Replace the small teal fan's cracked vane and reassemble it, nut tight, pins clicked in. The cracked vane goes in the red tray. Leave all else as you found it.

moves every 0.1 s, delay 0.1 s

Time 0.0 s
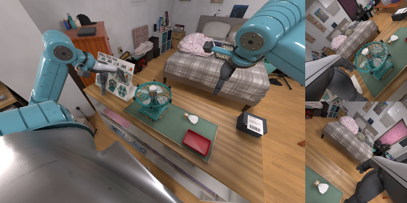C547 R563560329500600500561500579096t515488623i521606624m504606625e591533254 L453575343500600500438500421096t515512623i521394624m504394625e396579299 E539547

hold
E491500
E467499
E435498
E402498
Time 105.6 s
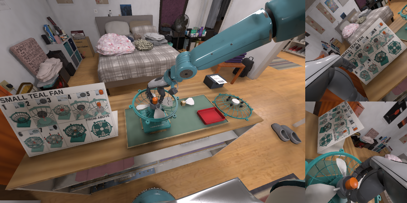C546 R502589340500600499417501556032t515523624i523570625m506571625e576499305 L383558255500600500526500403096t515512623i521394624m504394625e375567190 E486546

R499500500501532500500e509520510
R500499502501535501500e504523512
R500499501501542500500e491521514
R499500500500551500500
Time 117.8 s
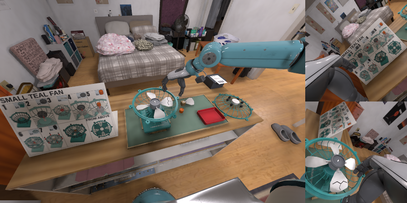C546 R521583348500600500413500550065t515507624i524587626m506587625e605523301 L383558254500600500526500403096t515512623i521394624m504394625e375567190 E486546

R456500484
R467502488
R478507492
R488513496
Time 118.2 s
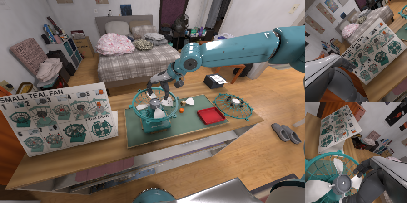C546 R504584342500600500413500549065t515507624i524587626m506587625e592518307 L383558254500600500526500403096t515512623i521394624m504394625e375567190 E486546

R495518498
R499519499
R500516500e496504503
R500511500
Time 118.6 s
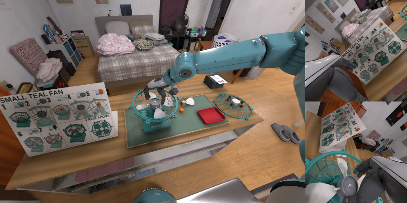C546 R501591341500600500413500549065t515507624i524587626m506587625e589520310 L383558254500600500526500403096t515512623i521394624m504394625e375567190 E486546

hold
hold
hold
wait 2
Rt500507500i499495500m500494500
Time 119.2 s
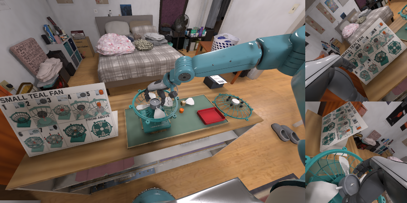C546 R501593341500600500413500549065t515507624i524587626m506587625e588521310 L383558255500600500526500403096t515512623i521394624m504394625e375567190 E486546

Rt500513500i499490500m500489500
Rt500513500i500489500m500488500
Rt500501500i500497500m500497500
Rt501503500i500501500
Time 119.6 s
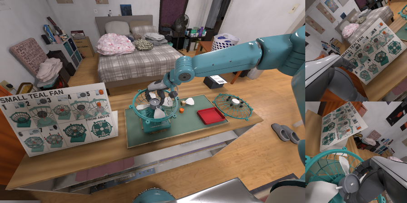C546 R501593341500600500413500549049t515515625i524579626m506578626e588521310 L383558255500600500526500403096t515512623i521394624m504394625e375567190 E486546

Rt501507499i499499499m500500499
Rt501510499i499497500m500497499
hold
R500496500t500511499i500494500m500494499
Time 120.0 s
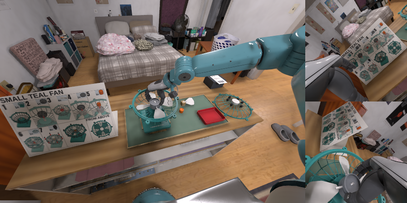C546 R501593341500600500413500549049t515515624i523580626m506579625e588521310 L383558255500600500526500403096t515512623i521394624m504394625e375567190 E486546

R500491499
R500486499i500494499
R500482499
R503482499
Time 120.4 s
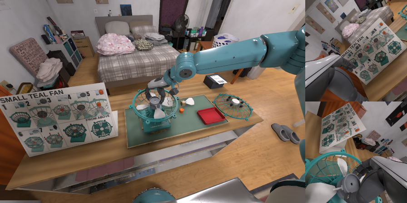C546 R502589341500600500413500549048t515516625i524579626m506578625e589520310 L383558255500600500526500403096t515512623i521394624m504394625e375567190 E486546

R508486499
R518491499
R530496499
R543499498e537508478
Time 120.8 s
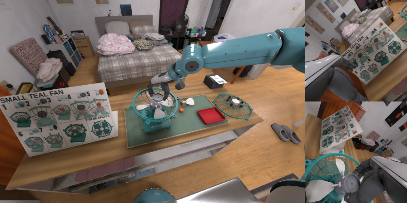C546 R507584340500600500413500549048t515516625i524579625m506578625e594518307 L383558255500600500526500403096t515512623i521394624m504394625e375567190 E486546

R554500497e544512470
R560500496e546517464
R563500496e543520460
R560500497
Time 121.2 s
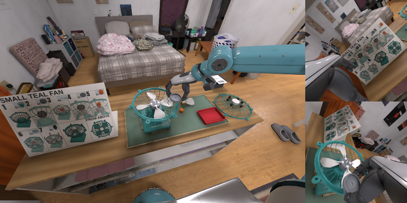C546 R530583339500600500413500549048t515516625i524579625m506578625e611523295 L383558254500600500526500403096t515512623i521394624m504394625e375567190 E486546

R553501497499501499500
R544505498
R533512499
R522522499500500500500
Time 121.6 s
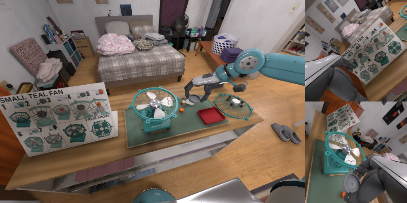C546 R551584338500600500413500550048t515516625i524579625m506578625e624532280 L383558254500600500526500403096t515512623i521394624m504394625e375567190 E486546

R512532500
R505542500
R501551500t502511498
R500557500
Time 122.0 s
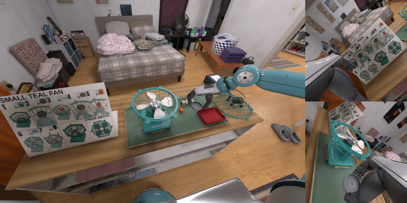C546 R555599338500600500413500550048t515516625i524579625m506578625e626537277 L383558254500600500526500403096t515512623i521394624m504394625e375567190 E486546

R500559500e492513513
R500554500e492514514
R501546499e492510513
R500533500
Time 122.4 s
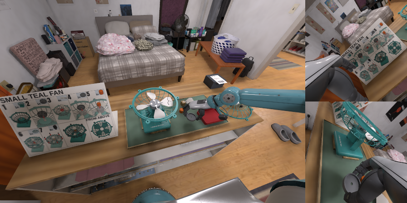C546 R555623338500600500413500550048t516516624i524579625m506578625e623542283 L383558255500600500526500403096t515512623i521394624m504394625e375567190 E486546

R500523500
R500514500
hold
hold
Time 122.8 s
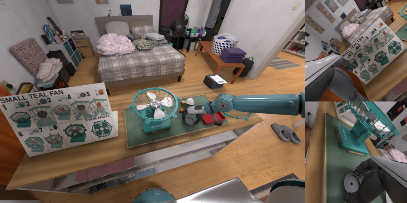C546 R555632338500600500413500550048t516515624i524579625m506578625e620544287 L383558255500600500526500403096t515512623i521394624m504394625e375567190 E486546

Rt500511499
hold
R500500500
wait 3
Rt499510499m500497500
Rt500504500i500498500m500499500
Rt500499500i500501500m500501500
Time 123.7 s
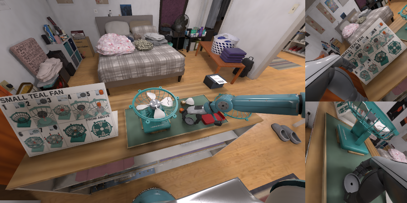C546 R555632338500600500413500550048t515515624i524579625m506578625e620544287 L383558255500600500526500403096t515512623i521394624m504394625e375567190 E486546

Rt501499500
Rt501499500i500502500m500502500
Rt500498500i500503500m500503500
Rt500495500i500505500m500505500
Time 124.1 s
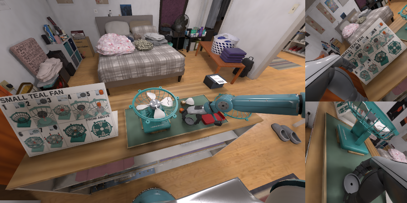C546 R555632338500600500413500550052t516513624i524580625m506579625e620544287 L383558255500600500526500403096t515512623i521394624m504394625e375567190 E486546

Rt500493500i500507500m500509500
Ri500505500m500509500
Rt500497500m500508500
Rm500505500
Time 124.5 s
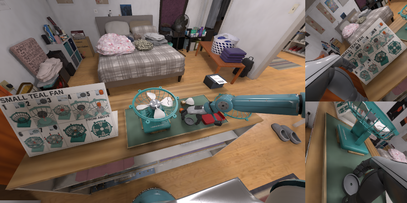C546 R555632338500600500413500550065t516507624i524587625m506588625e620544287 L383558255500600500526500403096t515512623i521394624m504394625e375567190 E486546

R500492500
R501481500
R501474500m500498500
R500475500m500496500
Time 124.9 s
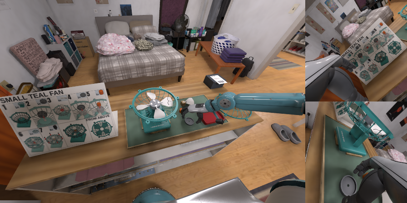C546 R555627338500600500413500550068t515506624i524587625m506591625e621543285 L383558255500600500526500403096t515512623i521394624m504394625e375567190 E486546

R499483501
R500493500
hold
hold
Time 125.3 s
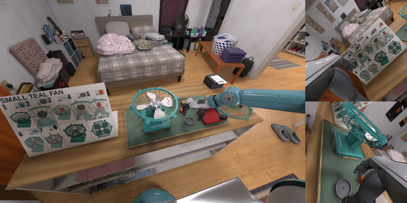C546 R556621338500600500413500550066t515506624i524587625m506587625e623542282 L383558255500600500526500403096t515512623i521394624m504394625e375567190 E486546

hold
Rt500499500i499502500m500497500
Rt500494501i497507501m499480493
Rt500487500i494514500m499464476
Rt500484498i493515498m500463459
Rt500488498i494510498m500476459
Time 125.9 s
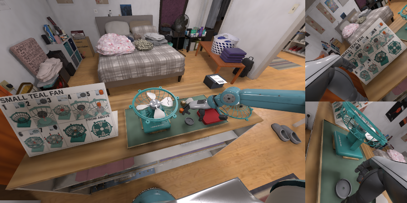C546 R555621338500600500413500550067t515497625i520599626m506559610e623542282 L383558255500600500526500403096t515512623i521394624m504394625e375567190 E486546

Ri498505498m500491477
Ri499502499m501497492
Rt500499500i499501500m501500495
hold
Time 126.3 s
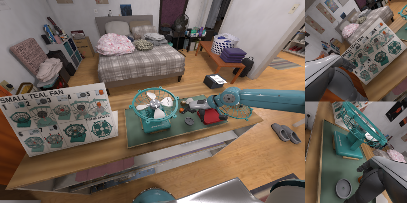C546 R555621338500600500413500550070t515488623i516603625m506543578e623542282 L383558255500600500526500403096t515512623i521394624m504394625e375567190 E486546

Rt500501501i499498501
R500492500t500507501i500490501m500500499
R500481500t500511501i500485500
R500466500t500513501
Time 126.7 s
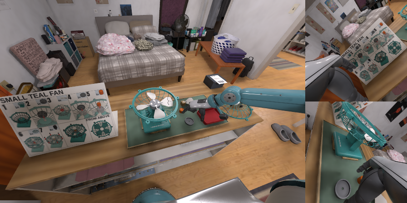C546 R555618338500600500413500550064t515492624i515597626m507544574e623542282 L383558255500600500526500403096t515512623i521394624m504394625e375567190 E486546

R500454501t500512497i500490491
R499447500t500512490i501488483
R499445500t501513483i501489485
R495452500500502500500t500509486i501491491
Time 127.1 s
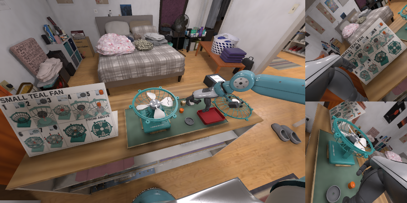C546 R555599338500600500413500550038t516509619i516580613m506544574e626540277 L383558255500600500526500403096t515512623i521394624m504394625e375567190 E486546

R489463501500505500500t501510491i501490498
R480475503500510500500t501511496i501490499
R470485504500515500500t501510499i501488500e490488519
R458493505501521501500t501510499i501495499e483484529
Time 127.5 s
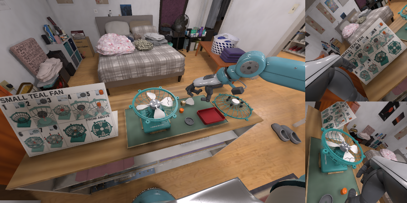C546 R549585339500600501419499559019t517522607i517568608m506544574e625537279 L383558255500600500526500403096t515512623i521394624m504394625e375567190 E486546

R448498506502526501500i501495500e470481540
R442500507502529501500t500505500i500497500e458480550
R440500508502530502500t500501500i500499500
R447500506502526502500t499498499i500496499m500500499
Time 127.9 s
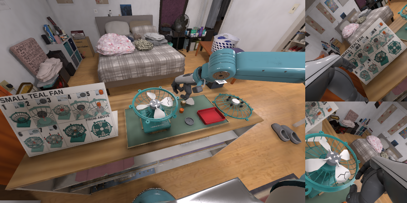C546 R527583341500600503446498584008t517530607i518562608m506544574e613529294 L383558254500600500526500403096t515512623i521394624m504394625e375567190 E486546

R458501504502521502500t500500499i500499500m499500500
R473508503501514501500t500499500
R484517502501508501500t500503499i500498499m500500499
R493521501501504500500t500503500i500501500m500500501
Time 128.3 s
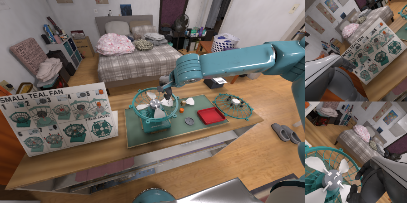C546 R512585343499600504471495595008t517529606i518561608m506543574e593525309 L383558254500600500526500403096t515512623i521394624m504394625e375567190 E486546

R498522500t500501500i500499500
R500515500500500500500i500501501m500500501
Rt501500500i500499500
Rt501503499i501497498m500500498
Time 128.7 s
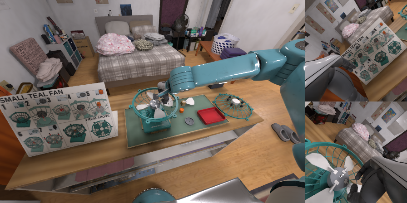C546 R510592343499600505473495596006t517531606i518561608m506543574e589529312 L383558254500600500526500403096t515512623i521394624m504394625e375567190 E486546

Rt501505498i501495497m500500497
Rt500501501i500501501m500500501
R500503500t499502501i499501501m500500502
R499510499t500500501i500500501m500500501
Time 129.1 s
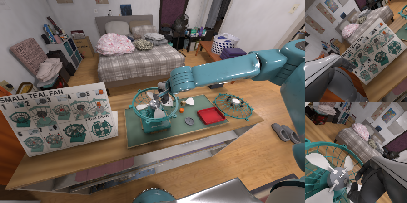C546 R510592343499600505473495596002t518534605i519559607m506543573e590529311 L383558254500600500526500403096t515512623i521394624m504394625e375567190 E486546

R499514499t500500501i500499500m500500501e496505502
R499512500t500500499e498503501
R500508500t500501500e498502501
R500504500t500501500
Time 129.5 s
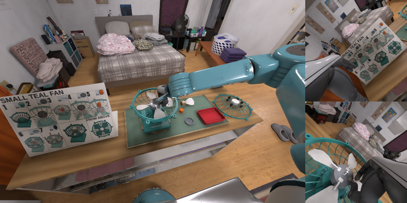C546 R510598343499600505473495596001t518535606i519558607m506543574e589532312 L383559255500600500526500403096t515512623i521394624m504394625e375567190 E486546

hold
hold
hold
Ri500499500
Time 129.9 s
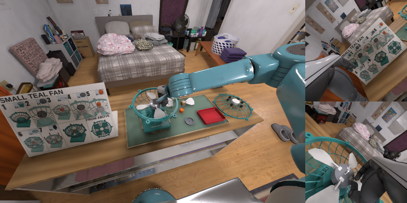C546 R510598343499600505473495596000t518535606i519558607m506543575e588532312 L383558254500600500526500403096t515512623i521394624m504394625e375567190 E486546

Rt499504500i500496500
hold
Rt500504500i501495500
Rt500503500i500495500
Rt501500500i500496500
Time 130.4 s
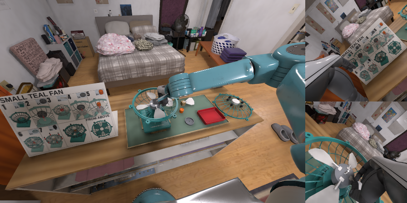C546 R510598343499600505473495596000t517539606i519555608m506543575e589532312 L383558254500600500526500403096t515512623i521394624m504394625e375567190 E486546

Rt500501498i500498498m500501499
Rt501504497i501497497m500500497
Rt500502498i500499498
Rt500503499i500497499m500500497
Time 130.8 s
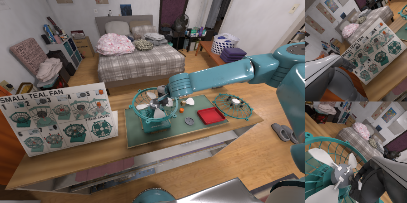C546 R510598343499600505473495596000t518539606i519554608m506544573e589532312 L383558254500600500526500403096t515512623i521394624m504394625e375567190 E486546

Rm500500497
Rm500500497
Rm500500497
R500498501
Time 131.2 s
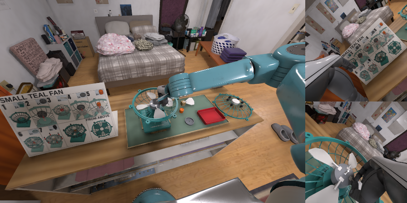C546 R510598343499600505473495596000t517539606i519554608m506543570e589532312 L383558254500600500526500403096t515512623i521394624m504394625e375567190 E486546

R500494500m500500497
R500491500
R500490500
R500488500
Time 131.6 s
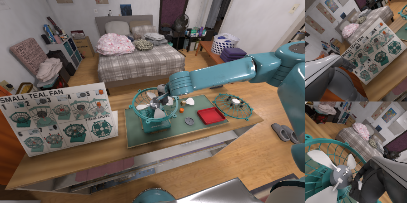C546 R510596343499600505473495596000t517539606i519553608m506544566e589531312 L383558254500600500526500403096t515512623i521394624m504394625e375567190 E486546

R500484500
R500481500
R500480500
R500487500
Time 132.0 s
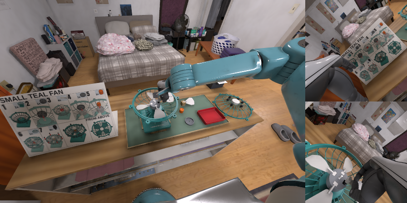C546 R510590343499600505473495596000t517539606i519553608m507543566e590528311 L383558254500600500526500403096t515512623i521394624m504394625e375567190 E486546

R500495500
hold
hold
hold
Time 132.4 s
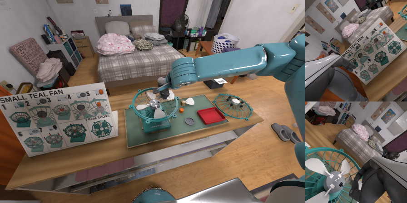C546 R510586343499600505473495596000t517539606i519553608m507543566e590526311 L383558254500600500526500403096t515512623i521394624m504394625e375567190 E486546

R510500501
R523500501499500500500e522498488
R537500501
R546500501498500500500
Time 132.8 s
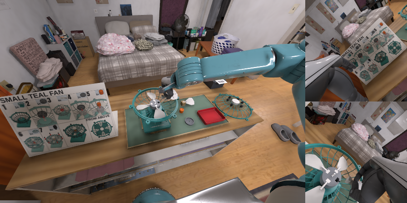C546 R516586344499600505473495596000t517539606i519553608m507543566e594527309 L383558255500600500526500403096t515512623i521394624m504394625e375567190 E486546

R550500502
R551500502498501499500t501504498i501496498m500501499
R552500502t501505497i501496497
R552500502t501506497i501495497m500501498
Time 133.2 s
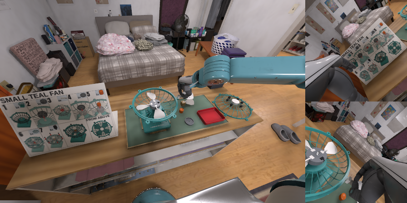C546 R538587345499600502473498596000t517539606i519553608m507544565e611530296 L383559255500600500526500403096t515512623i521394624m504394625e375567190 E486546

R550503502498500500500i501494497
R548507502t501507496i501494496m500501498
R545514502499501499500t501508496i501493496
R542521502499501499500
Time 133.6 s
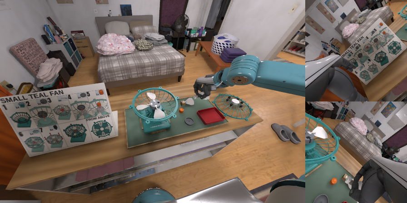C546 R559589346499600501474499596000t517539606i519553608m507545563e624536281 L383559255500600500526500403096t515512623i521394624m504394625e375567190 E486546

R537529501
R534535501
R533540501
R531541501t501507496
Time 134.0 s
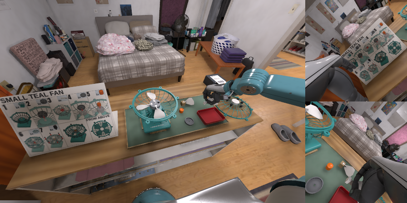C546 R574601346500600500474500597000t517539606i519553608m507545563e629541271 L383558255500600500526500403096t515512623i521394624m504394625e375567190 E486546

R527539501t501506497i501494497
R523535501t501507496i501494496
R514530500t501506497
R505524500t501504498i501496497
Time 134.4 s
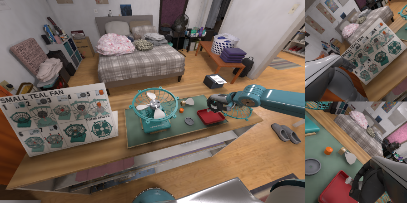C546 R585617347500600500474500597000t517539606i519553608m507545563e630543268 L383558255500600500526500403096t515512623i521394624m504394625e375567190 E486546

R501513500i501497498m500499501
R500505500
Rm500499502
hold
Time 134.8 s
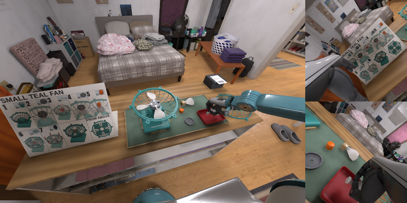C546 R585622347500600500474500597000t517539607i519553608m507545564e629543269 L383558255500600500526500403096t515512623i521394624m504394625e375567190 E486546

hold
R499509500
R499518500
R499522500
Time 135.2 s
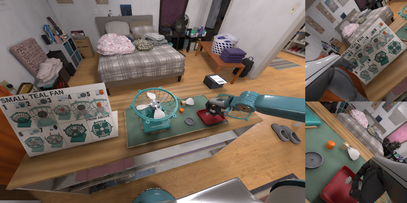C546 R585625347500600500474500597000t518539607i519553608m507544565e629543270 L383559255500600500526500403096t515512623i521394624m504394625e375567190 E486546

R499520499
R499513499
hold
hold
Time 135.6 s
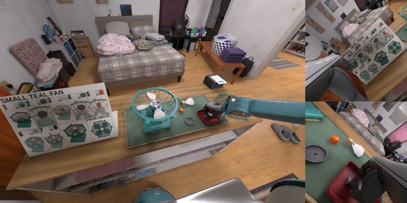C546 R585632347500600500474500597000t517539606i519553608m507544565e627544274 L383558255500600500526500403096t515512623i521394624m504394625e375567190 E486546

hold
hold
Rt500502499
Rt500501500i500499500
